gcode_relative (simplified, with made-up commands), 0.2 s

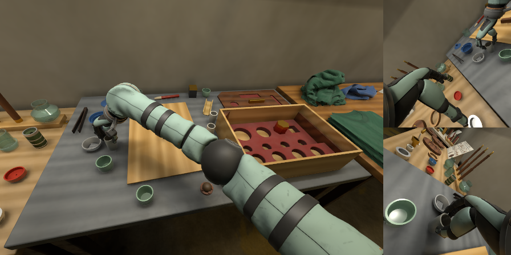R 661 133 51, 0 0 -100, 53 85 0, 26, tips 13 20 104, 18 58 105, 4 59 105. L 520 359 190, 0 -1 -100, -100 0 0, 81, tips 13 10 103, 18 -89 104, 3 -90 105. Base. Head -14 26. Camera 243 -21 465, 70 -23 -68, -24 -97 8

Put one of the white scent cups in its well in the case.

T1 G91 G1 X-0.5 Y-3.6 Z12.6 A0.0 B0.0 C0.0 S10.9
T1 M100 (index) 0.0 -1.0 -0.4
T1 M100 (middle) 0.0 -1.2 -0.1
